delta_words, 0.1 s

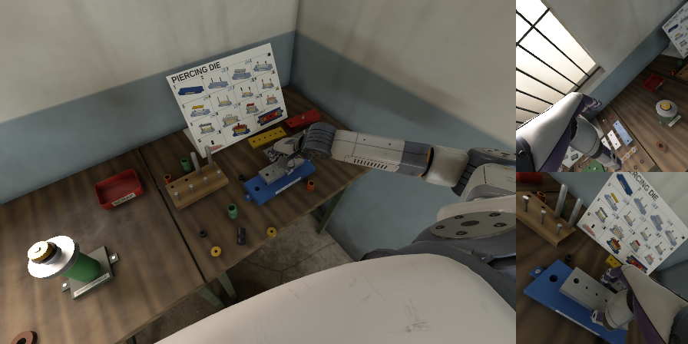R 80 586 459, 1 100 0, -58 1 82, 46, tips 15 19 124, 24 79 125, 6 80 125, -10 42 56, -22 42 51. L -595 132 -3, 0 100 0, 41 0 -91, 96, tips 15 12 123, 21 -106 124, 4 -106 125, -13 -107 122, -28 -104 102. Base. Head -24 53. Camera 1512, 0 80 60, 100 0 0

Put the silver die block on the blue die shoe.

R left 1 down 8 near 1 tipaway 0 close 15t504540485i498478495m499479494r500500500l501500500 L near 1
